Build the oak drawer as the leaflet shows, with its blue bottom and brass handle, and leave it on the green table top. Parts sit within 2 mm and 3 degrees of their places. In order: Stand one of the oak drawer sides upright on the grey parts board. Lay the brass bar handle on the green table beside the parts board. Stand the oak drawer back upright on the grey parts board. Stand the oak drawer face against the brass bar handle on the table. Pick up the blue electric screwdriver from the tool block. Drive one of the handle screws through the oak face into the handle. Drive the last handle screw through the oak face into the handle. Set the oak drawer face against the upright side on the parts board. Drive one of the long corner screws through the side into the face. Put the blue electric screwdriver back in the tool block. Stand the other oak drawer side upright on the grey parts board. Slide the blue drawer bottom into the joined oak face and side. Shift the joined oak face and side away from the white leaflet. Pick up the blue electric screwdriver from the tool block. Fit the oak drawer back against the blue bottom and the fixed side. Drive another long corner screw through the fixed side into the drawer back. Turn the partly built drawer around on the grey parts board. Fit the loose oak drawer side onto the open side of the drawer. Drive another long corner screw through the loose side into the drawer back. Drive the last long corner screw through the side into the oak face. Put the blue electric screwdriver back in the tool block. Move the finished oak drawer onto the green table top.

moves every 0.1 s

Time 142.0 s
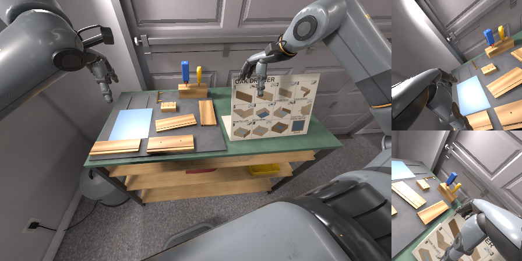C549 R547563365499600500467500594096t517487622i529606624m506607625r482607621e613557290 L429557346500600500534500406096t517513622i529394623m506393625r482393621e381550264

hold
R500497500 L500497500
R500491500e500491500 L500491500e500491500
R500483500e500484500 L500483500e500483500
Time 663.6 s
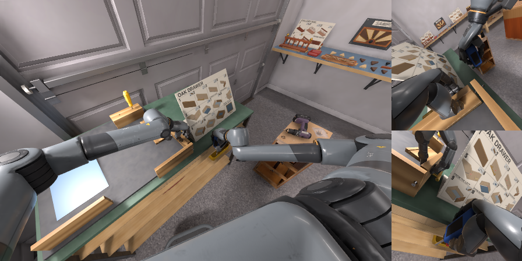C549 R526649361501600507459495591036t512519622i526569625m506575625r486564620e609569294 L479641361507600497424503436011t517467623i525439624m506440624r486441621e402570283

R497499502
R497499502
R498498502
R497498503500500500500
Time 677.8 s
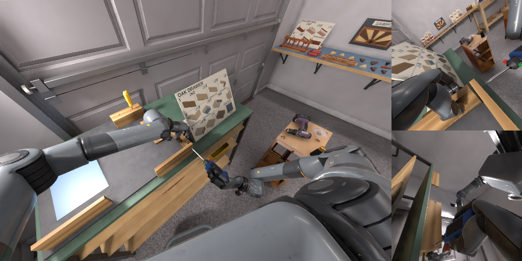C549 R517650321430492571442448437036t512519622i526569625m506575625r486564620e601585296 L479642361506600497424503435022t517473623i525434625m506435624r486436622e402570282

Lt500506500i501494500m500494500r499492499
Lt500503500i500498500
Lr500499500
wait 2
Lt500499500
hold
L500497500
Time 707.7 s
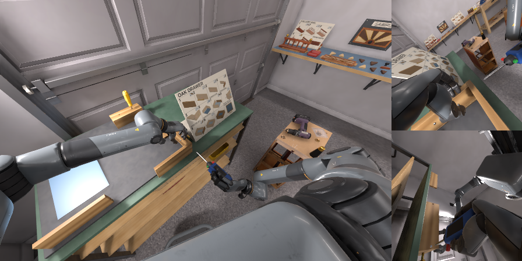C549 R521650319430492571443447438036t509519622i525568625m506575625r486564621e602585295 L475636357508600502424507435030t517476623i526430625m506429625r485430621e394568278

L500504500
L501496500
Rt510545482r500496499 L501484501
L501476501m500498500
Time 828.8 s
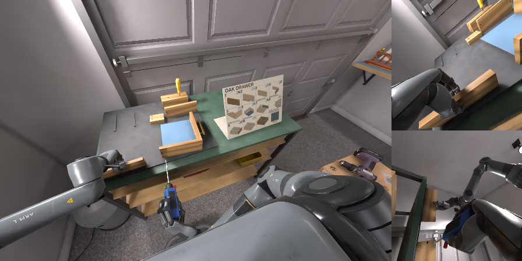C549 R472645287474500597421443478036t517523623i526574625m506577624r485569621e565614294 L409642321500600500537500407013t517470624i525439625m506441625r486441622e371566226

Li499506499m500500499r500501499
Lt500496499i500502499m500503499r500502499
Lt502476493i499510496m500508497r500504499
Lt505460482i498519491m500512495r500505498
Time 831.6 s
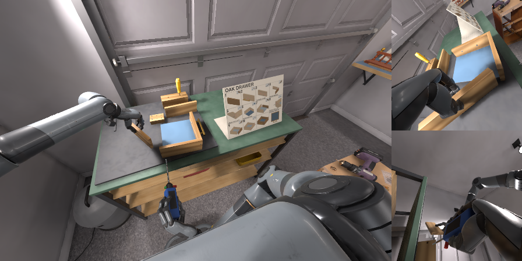C549 R472645287474500597421443478036t515523623i526573625m506578624r485569621e565614294 L424624363494600496430492429008t517467623i524442625m506442625r487443621e382560265

L527503519503524498500
L529505516502525498500
L531506513501524497500
L529508510501522496500t507455474m500518490
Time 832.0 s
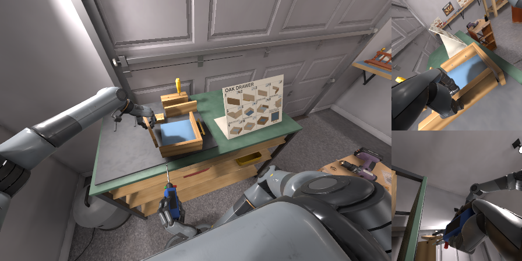C549 R472645287474500597421443479036t515523623i526573625m506578624r485569621e565614294 L436627370497600500409497458008t517467623i524442625m506442625r487443621e394565277

L524512506501518497500
L516515504500512498500
L508517502500506499500
Rt508544481 L503517500
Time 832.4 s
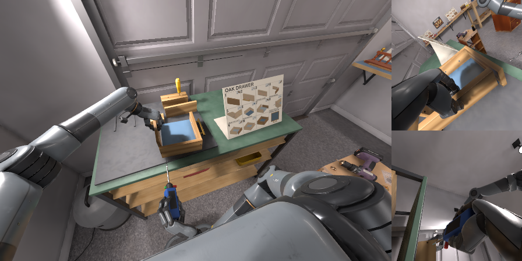C549 R472645287474500597421443479036t515523623i526573625m506578624r485569621e565614294 L442632372500600500404500473008t517467623i524442625m506443625r487443621e403569284

L500514499e505503503
L500509500e503500502
L500503500
L501501499500501500500
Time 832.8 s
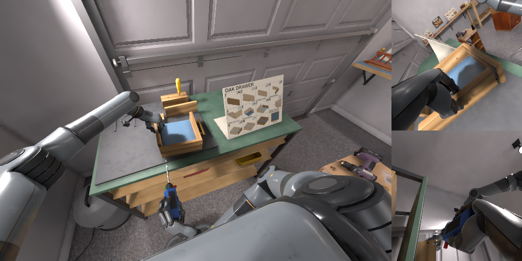C549 R472645287474500597421443478036t516523623i526573625m506577624r485569621e565614294 L442637372500600500404500473008t517467623i524442625m506443625r487443621e405571284

hold
L500499500
hold
hold
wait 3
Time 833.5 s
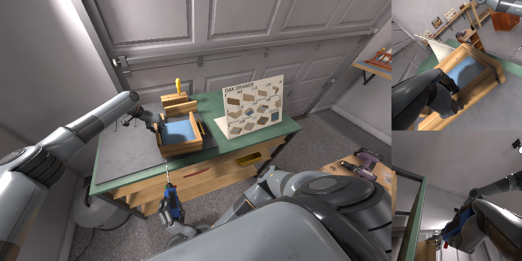C549 R472645287474500597421443478036t516523623i526573625m506577624r485569621e565614294 L442637372500600500404500474008t517467623i524442625m506443625r487443621e405571284

hold
hold
L501501498499501501500
L502503497499502502500
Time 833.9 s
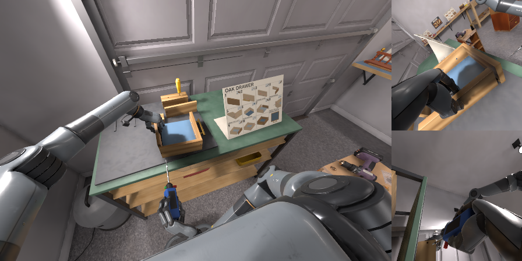C549 R472645287474500597421443478036t516523623i526573625m506577624r485569621e565614294 L442638372500600499403500474008t517467623i524442625m506443625r487443621e406571285

L502504497499503503500
L502503497498503503500
L502504497498503502500
L501505498m500519489
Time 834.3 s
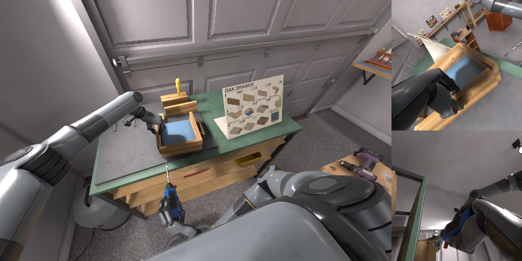C549 R472645287474500597421443478036t516523623i526573625m506577624r485569621e565614294 L443640371496600497402496478008t517467623i524442625m506443625r487443621e408571286

L500505499500501501500
L500505499
L500505499
L500505500
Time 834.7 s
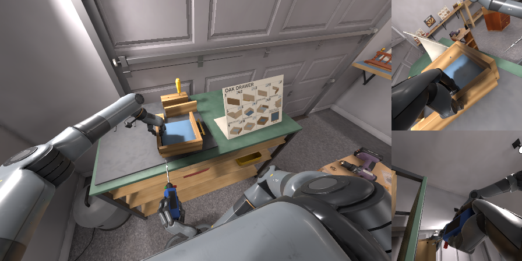C549 R472645287474500597421443478036t516523623i526573625m506577624r485569621e565614294 L443642371495600497402495479008t517467623i524442625m506443625r487444621e409572286

L500499500
hold
hold
hold
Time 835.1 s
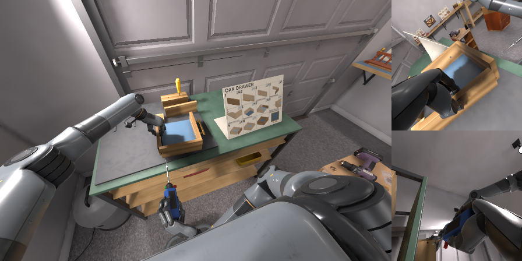C549 R472645287474500597421443478036t516523623i526573625m506577624r485569621e565614294 L443642371495600497402495479008t517467623i524442625m506443625r487444621e409572286

hold
hold
hold
hold
hold
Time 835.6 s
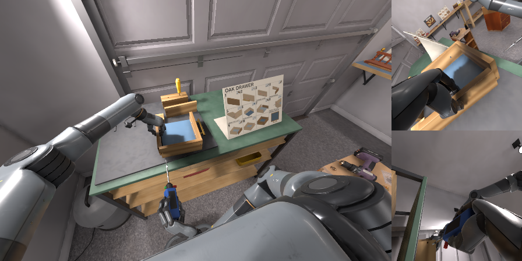C549 R472645287474500597421443478036t516523623i526573625m506577624r485569621e565614294 L443642371495600497402495479008t517467623i524442625m506443625r487444621e409572286

hold
hold
hold
R497500503 L502500499
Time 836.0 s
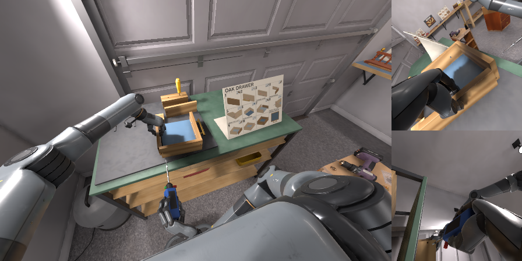C549 R472645287474500597421443478036t516523623i526573625m506577624r485569621e565614294 L443642371495600497402495479008t517467623i524442625m506443625r487444621e409572286

R494500507 L504500499
R492501510t508544480 L504500499
R491501511 L505501499
R491501511 L505501500
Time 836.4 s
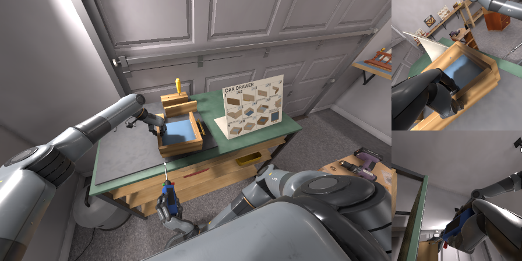C549 R469646291474500597421443478036t518523623i526573625m506577624r485569621e564614295 L444642371495600497402495479008t517467623i524442625m506443625r487444621e409572286

R491501510 L505501500
R494501508 L504501500
R496500505 L503501500t508456475m500519488
hold
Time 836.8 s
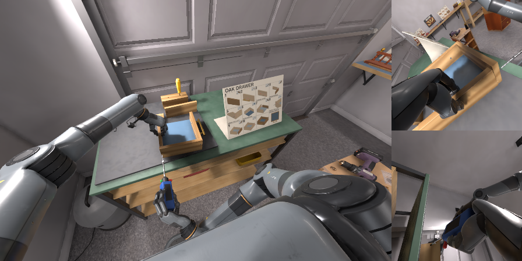C549 R466646295474500597421443479036t518523623i526573625m506577624r485569621e562614296 L445642371495600497402495479008t517467623i524442625m506443625r487444621e410572286

R499499501 L502501500
hold
hold
hold
Rt505544480
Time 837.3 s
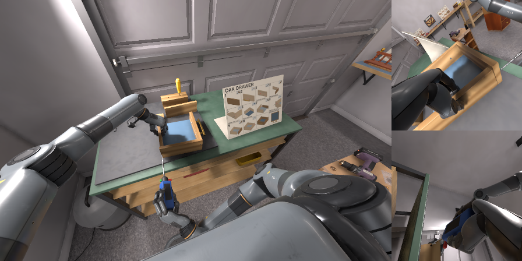C549 R466646295474500597421443478036t518523623i526573625m506577624r485569621e562614296 L446642371495600497402495479008t518467624i524442625m506443624r487444621e410572287

hold
hold
hold
hold
L502500500500501499500
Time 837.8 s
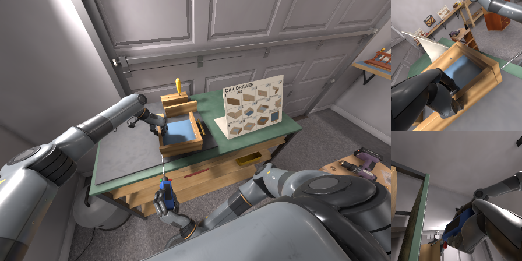C549 R466646295474500597421443478036t518523623i526573625m506577624r485569621e562614296 L446642371495600497402495479008t518467624i524442625m506443624r487444621e410572287

hold
L502500500501502500500
hold
L501500500500500500500
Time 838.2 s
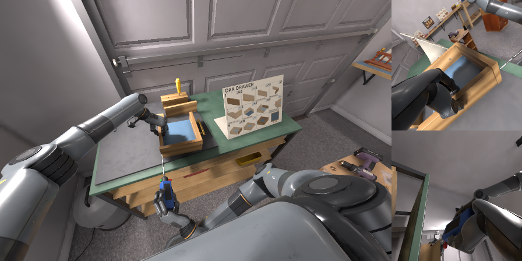C549 R466646295474500597421443478036t518523623i526573625m506577624r485569621e562614296 L446642371495600498402495482008t518467624i524442625m506443624r487444621e410572287

hold
hold
hold
hold
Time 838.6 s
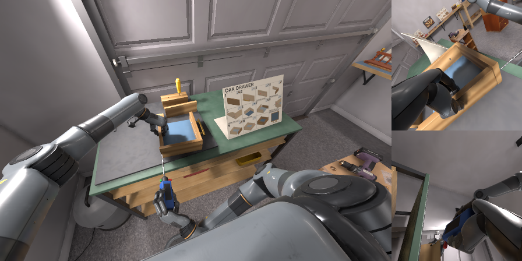C549 R466646295474500597421443478036t518523623i526573625m506577624r485569621e562614296 L446642371495600497402495481008t518467624i524442625m506443624r487444621e411572287

Lt506456475
hold
Rt504544481
hold
hold
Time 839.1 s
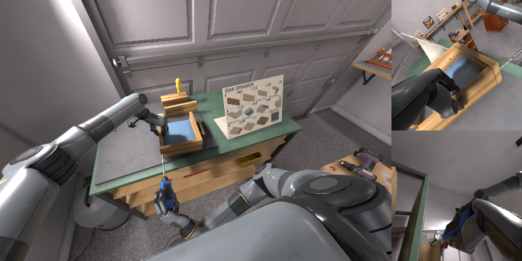C549 R466646295474500597421443478036t516523623i526573625m506577624r485569621e562614296 L446642371495600497402495481008t518467624i524442625m506443624r487444621e411572287

hold
hold
L500500500500501500500
hold
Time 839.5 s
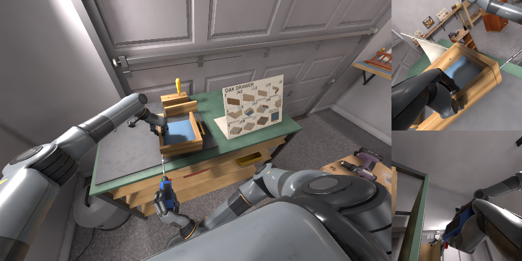C549 R466646295474500597421443478036t516523623i526573625m506577624r485569621e562614296 L446642371495600497402495481008t518467624i524442625m506443624r487444621e411572287

L500500500
hold
hold
hold
R500499503
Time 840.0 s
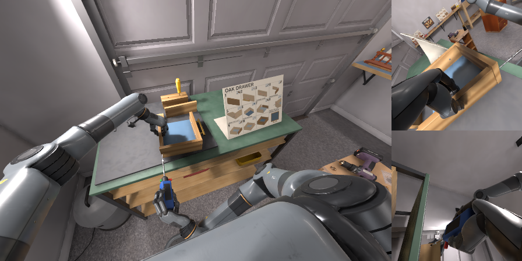C549 R466646295474500597421443478036t516523623i526573625m506577624r485569621e562614296 L446642371495600497402495482008t518467624i524442625m506443624r487445621e411572287

R500499505
R499499506
R499499505t507544481
R499499506
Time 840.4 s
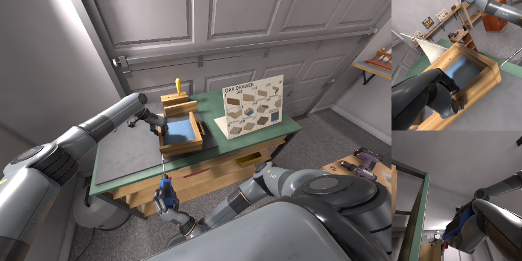C549 R465646297474500596421443478036t516523623i526573625m506577624r485569621e562613297 L446642371495600497402495482008t518467624i524442625m506443624r487445621e411572287

R499499506
R501500499
R501500497
L501499498
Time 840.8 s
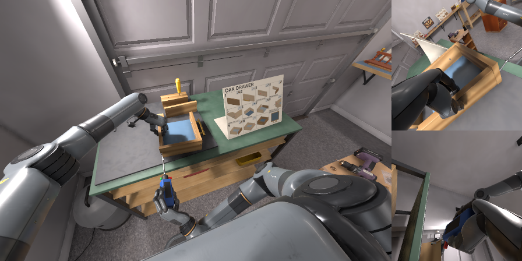C549 R466646297474500597421443478036t517523623i526573625m506577624r485569621e562614297 L446642371495600497402495482008t517467624i524442625m506443624r487444621e411572287

hold
hold
Lt505456475m500519488
hold
hold
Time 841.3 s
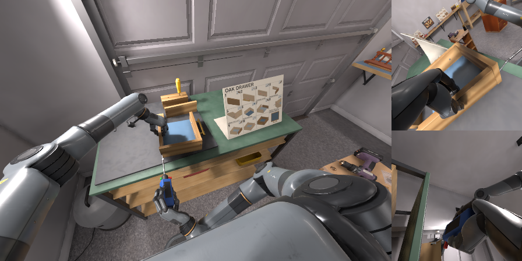C549 R466646297474500597421443478036t517523623i526573625m506577624r485569621e562613297 L446642371495600497402495482008t517467623i524442625m506443624r487444621e411572287

hold
hold
hold
hold
R499500499
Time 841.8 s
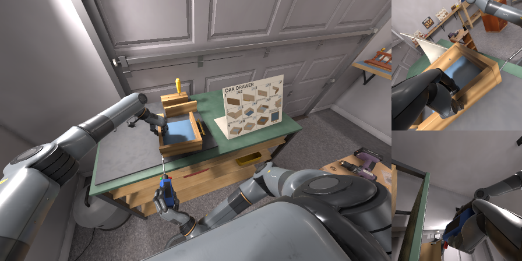C549 R466646297474500597421443478036t517523623i526573625m506577624r485569621e562613297 L446642371495600497402495482008t517467623i524442625m506443624r487444621e411572287

R499501499
R499501499
R499500499
R499500499
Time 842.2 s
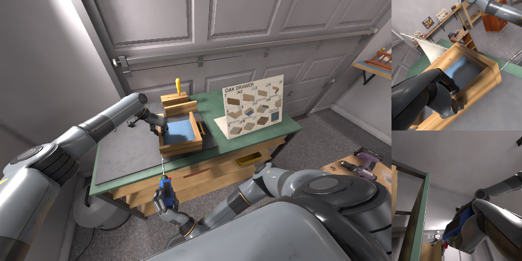C549 R465647297474500597421443478036t517523623i526573625m506577624r485569621e562614297 L446642371495600497402495482008t517467623i524442625m506443624r487444621e411572287

R499500500
hold
hold
hold
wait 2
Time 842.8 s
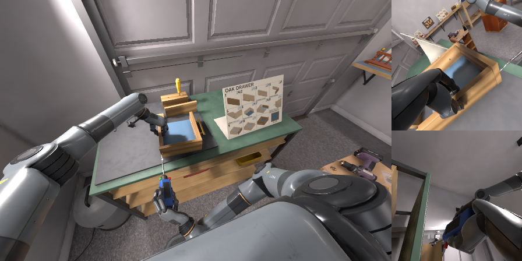C549 R465647297474500597421443478036t517523623i526573625m506577624r485569621e561614297 L446642371495600497402495482008t517467623i524442625m506443624r487444621e411572287

hold
hold
hold
R500500499
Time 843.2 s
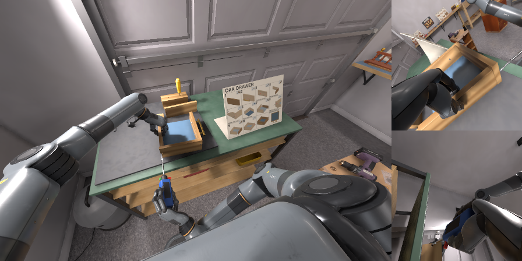C549 R465647297474500597421443478036t517523623i526573625m506577624r485569621e561614297 L446642371495600497402495482008t517467623i524442625m506443624r487444621e411572287

R500501499
R500501500
R500501500
hold
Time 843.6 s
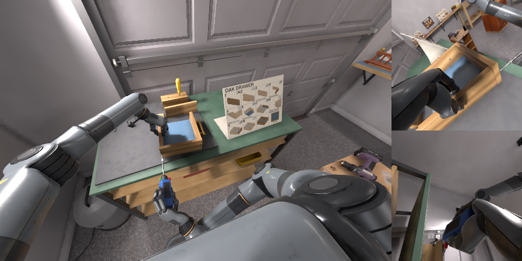C549 R465648297474500597421443478036t517523623i526573625m506577624r485569621e561614296 L446642371495600497402495482008t517467623i524442625m506443624r487444621e411572287

hold
hold
hold
hold
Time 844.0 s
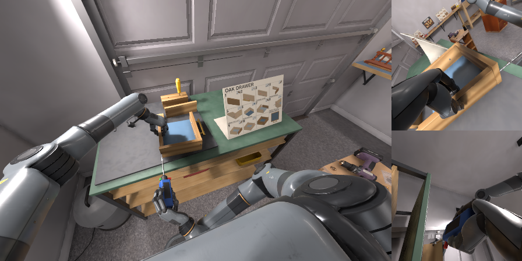C549 R465648297474500597421443478036t517523623i526573625m506577624r485569621e561614296 L446642371495600497402495482008t517467623i524442625m506443624r487444621e411572287

hold
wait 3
R500499500
R500499501
hold
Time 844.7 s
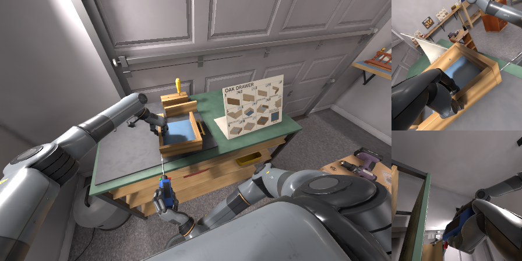C549 R464648297474500597421443478036t517523623i526573625m506577624r485569621e561614296 L446642371495600497402495482008t517467623i524442625m506443624r487444621e411572287

hold
hold
hold
hold
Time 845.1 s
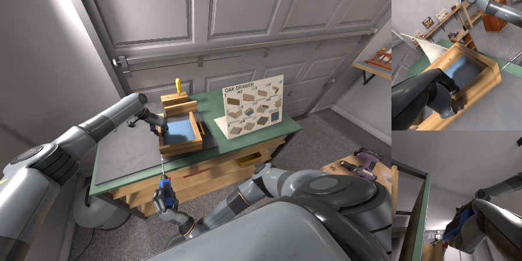C549 R464648297474500597421443478036t517523623i526573625m506577624r485569621e561614296 L446642371495600497402495482008t517467623i524442625m506443624r487444621e411572287

hold
hold
hold
hold
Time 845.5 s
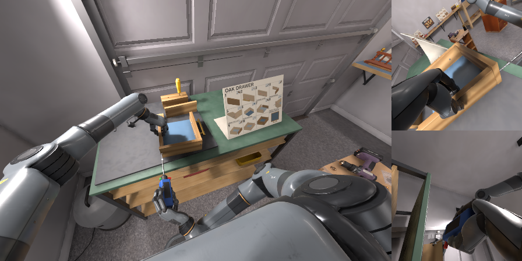C549 R464648297474500597421443478036t517523623i526573625m506577624r485569621e561614296 L446642371495600497402495482008t517467623i524442625m506443624r487444621e411572287

R501499501 Lt505456476m500520488r500505498
hold
R500499501
hold
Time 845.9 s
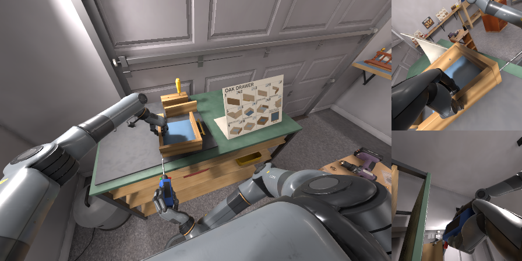C549 R465648297474500597421443478036t517523623i526573625m506577624r485569621e561614297 L446642371495600497402495482008t517467624i524442625m506443624r487444621e411572287

hold
hold
hold
hold
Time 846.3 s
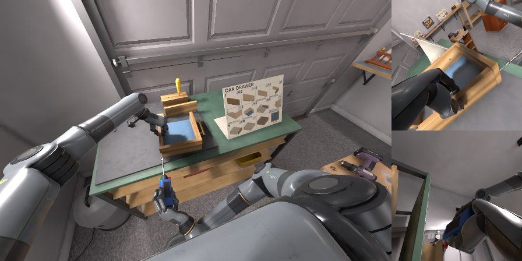C549 R465648297474500597421443478036t517523623i526573625m506577624r485569621e561614297 L446642371495600497402495482008t517467624i524442625m506443624r487444621e411572287

hold
hold
hold
hold
R501499501
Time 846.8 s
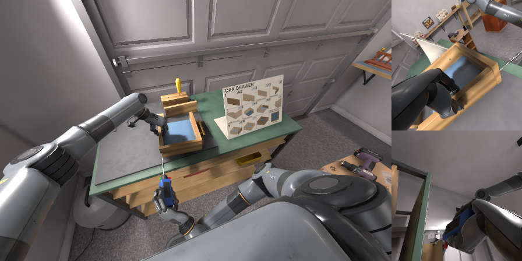C549 R465648297474500597421443478036t517523623i526573625m506577624r485569621e561614297 L446642371495600497402495482008t517467624i524442625m506443624r487444621e411572287

hold
R501499501
hold
R500499501
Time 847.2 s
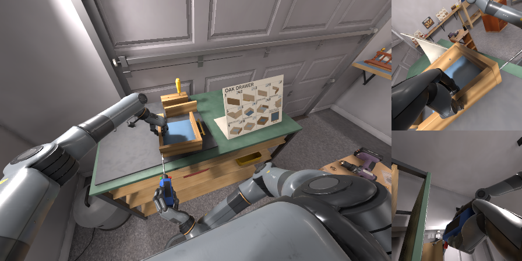C549 R465648298474500597421443478036t517523623i526573625m506577624r485569621e562614297 L446642371495600497402495482008t517467624i524442625m506443624r487444621e411572287

hold
hold
R501499499
hold
hold
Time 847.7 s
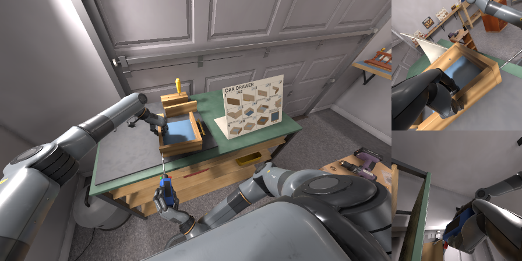C549 R465647298474500597421443478036t517523623i526573625m506577624r485569621e562614297 L446642371495600497402495482008t517467624i524442625m506443624r487444621e411572287

hold
hold
hold
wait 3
R499499502
